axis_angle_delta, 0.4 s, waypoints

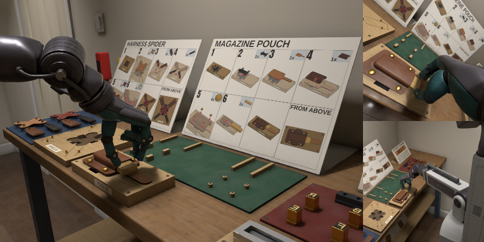R 619 -155 58, -1 0 -100, 100 9 -1, 33, tips 16 20 123, 24 70 124, 6 68 123, -8 28 65, -17 31 56. Base. Camera 355 -740 306, 54 80 -28, 82 -57 -6

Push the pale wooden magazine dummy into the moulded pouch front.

position: 1.1 -4.0 5.3; gripper: 5.8; thumb: 0.0 -1.2 0.0; index: 0.0 1.5 -0.1; middle: 0.0 1.7 0.0; ring: -0.1 0.2 0.9; little: 0.0 0.1 1.0
base: 0.0 0.0 0.0
